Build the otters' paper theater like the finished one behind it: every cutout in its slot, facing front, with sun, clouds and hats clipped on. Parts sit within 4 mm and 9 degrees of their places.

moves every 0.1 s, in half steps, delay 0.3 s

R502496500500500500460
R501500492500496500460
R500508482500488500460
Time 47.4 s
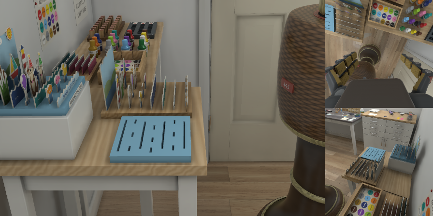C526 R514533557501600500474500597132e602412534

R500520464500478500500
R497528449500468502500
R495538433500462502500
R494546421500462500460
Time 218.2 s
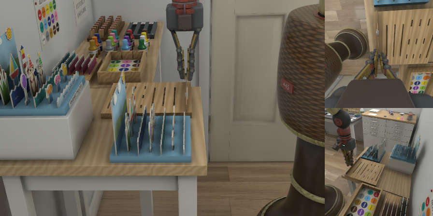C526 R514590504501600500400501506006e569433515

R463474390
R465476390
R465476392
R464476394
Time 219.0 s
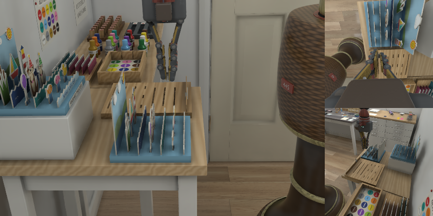C526 R499578461502600501400502506006e567436497

R474504421
R485520452
R492526477
R498522498
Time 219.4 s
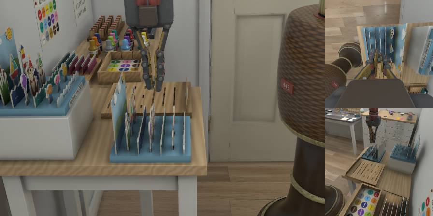C526 R494578444501600501400501506006e563442487

R502512502
hold
hold
hold
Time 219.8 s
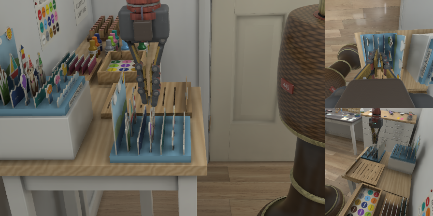C526 R492582441501600500400501506006e561445484

R500502504
R500508504
R500512504
R502510502
R506508503
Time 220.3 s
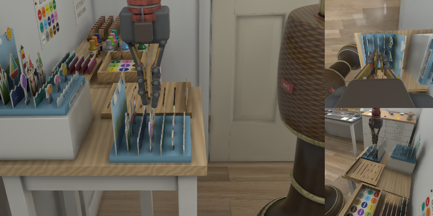C526 R492583441501600500400501506006e560446484

R508508503
R506508503
R502506502
R500504502
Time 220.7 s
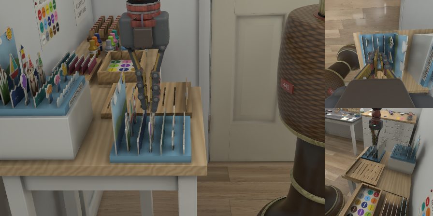C526 R493586441501600500400501506006e560447484

R500504502
R500504502
R500502502
hold
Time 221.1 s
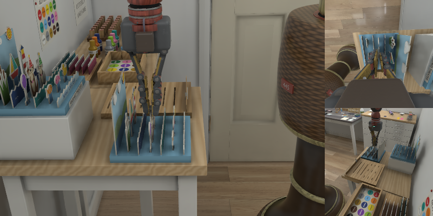C526 R493588441501600500400501506006e559448483

hold
R502498502500500500513
hold
hold
hold
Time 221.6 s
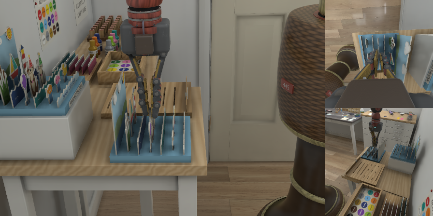C526 R493589441501600500400501506006e558449483

hold
hold
hold
hold
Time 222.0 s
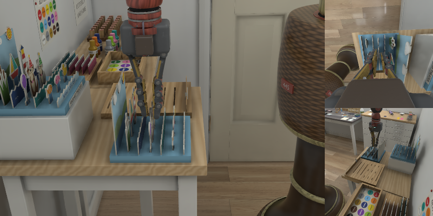C526 R493589441501600500400501506019e558449483

R502478504
R502456504
R502428504
R507420509
R515432530
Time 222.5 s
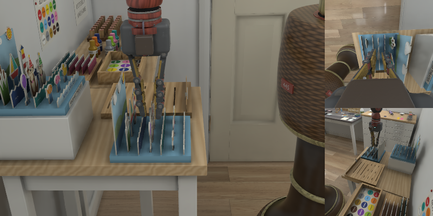C526 R492585441501600500400501506019e560447484

R525460555
R536494584
R542516599
R549530608
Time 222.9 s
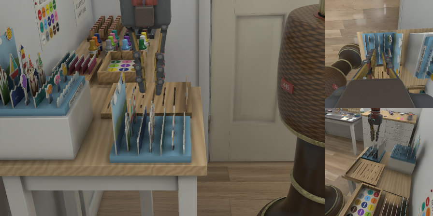C526 R494574444501600500400501506019e566438489

R549532608
R549532608
R548532605
R541536593
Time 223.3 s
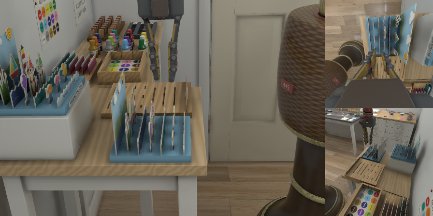C526 R504578466501600500400501506019e570433499

R534540578
R523540553
R513534529
R507524511
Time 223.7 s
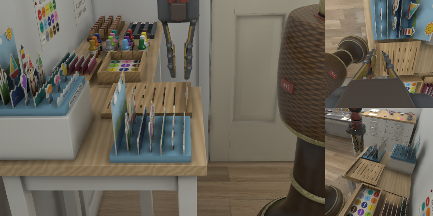C526 R512586484501600500400501506019e571432506

R504512504
Re483504492
R502498502
hold
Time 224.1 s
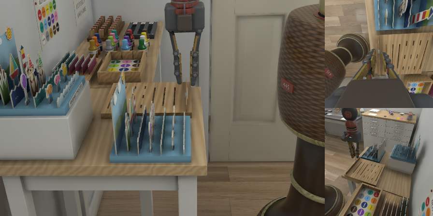C526 R514592488501600500400501506019e569435507

hold
hold
R502514502
R502530502
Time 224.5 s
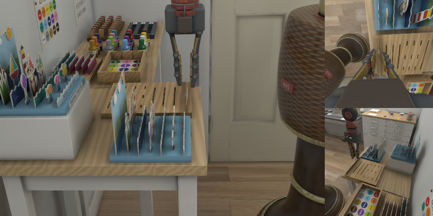C526 R514592488501600500400501506019e568435506

R502540502
R500536502
R502526502
R504512502
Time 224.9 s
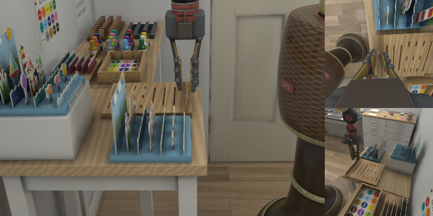C526 R514597488501600500400501506019e565438505

R502502502
hold
hold
R502496502498500500481
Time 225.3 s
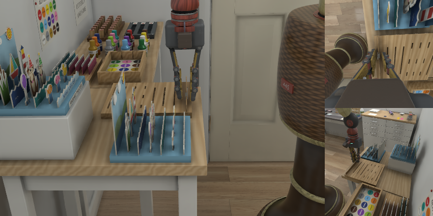C526 R514601488501600500400501506019e563440505

hold
hold
R502498502
hold
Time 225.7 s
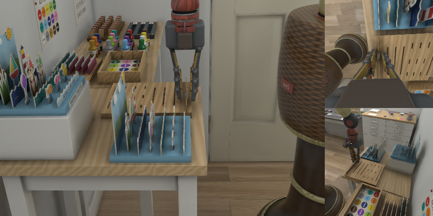C526 R514601488501600500400501506019e563440505

hold
hold
hold
hold
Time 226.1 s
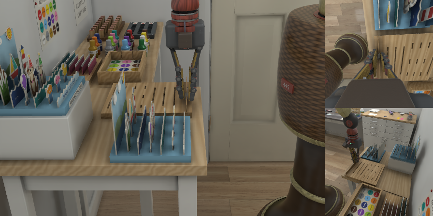C526 R514601488501600500400501506007e562440505

hold
hold
hold
R502482502
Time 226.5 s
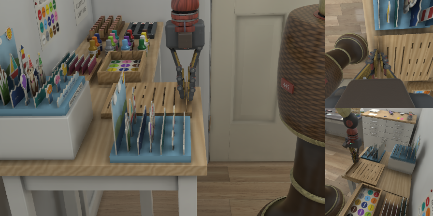C526 R514601488501600500400501506006e563440505

R500464500
R497440494
R490430483
R474434459
R460446436
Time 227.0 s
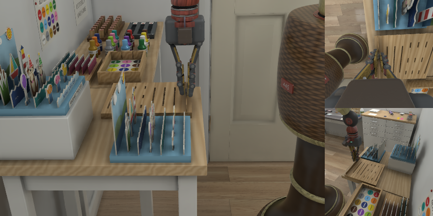C526 R514595487501600500400501506006e566437506

R450460419
R446468414500500500500
R448474414
R450476419
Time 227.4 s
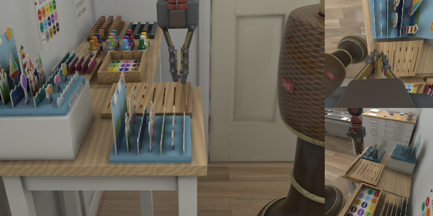C526 R506584476501600500400501506006e568434502

R457490429
R467506444
R481522468
R491522487
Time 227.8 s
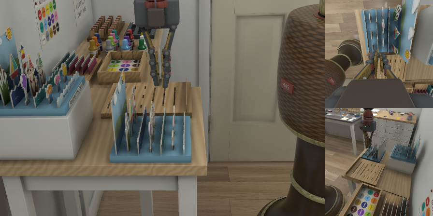C526 R496581459501600501400501506006e563439494

R500516502
R502508504500500502500
hold
hold
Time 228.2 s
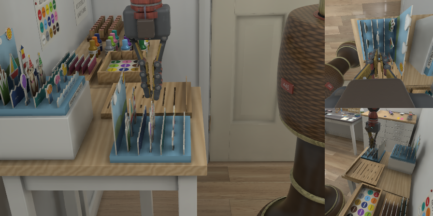C526 R493585454501600500400501506006e560443491

hold
hold
R500502504
R500508504
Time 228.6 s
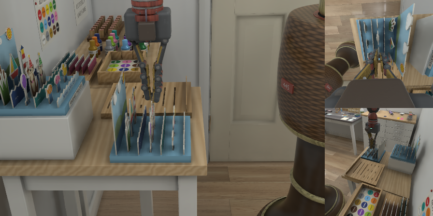C526 R493586454501600501400501506006e560443490

R500512502
R502510502
R506508503
R508508503
R506506503
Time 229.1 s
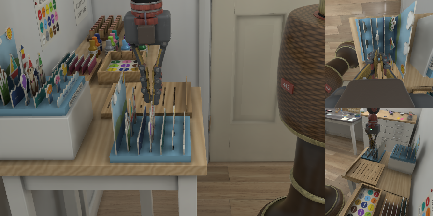C526 R493589454501600501400501506006e559445490

R502506502
R500504502
R498504502
R500504502
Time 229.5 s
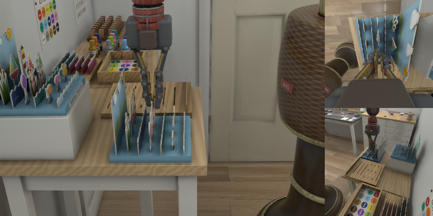C526 R494591455501600501400501506006e558446490

R502504502
R502500502
hold
hold
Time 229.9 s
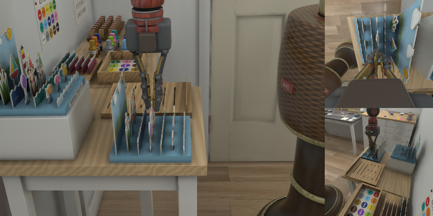C526 R493592454501600500400501506006e558446489

hold
R502498502500500500513
hold
hold
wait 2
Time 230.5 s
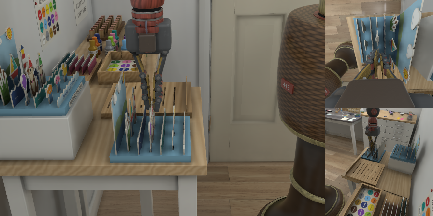C526 R493592454501600500400501506006e558447489

R502494502
hold
hold
hold
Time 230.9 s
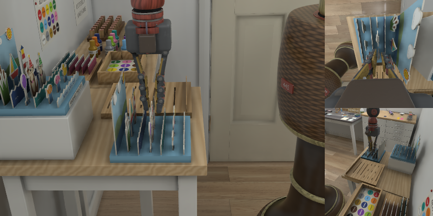C526 R493592454501600501400501506019e558447489

R502482502
R502464502
R502438502
R504422502500500500540
